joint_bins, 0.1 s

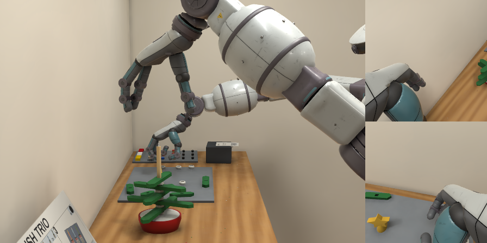R joints 125 39 -106 66 113 -41 13, 965 -202 71, -13 36 -92, 97 22 -6, 19, tips 24 31 133, 25 86 135, 9 55 92. L joints 55 90 16 98 90 -91 8, 575 643 422, 0 0 -100, -100 0 0, 119, tips 21 14 152, 30 -130 154, 6 -130 154. Torso joints 362. Base. Camera 59 1730 585, 39 -91 -17, -92 -39 -1

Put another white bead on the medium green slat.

122 125 135 111 135 120 110 41 128 128 128 128 128 128 128 128 128 128 127 128 128 127 128 128 255 128 128 128 128 128 128 128 128 128 129 128 128 128
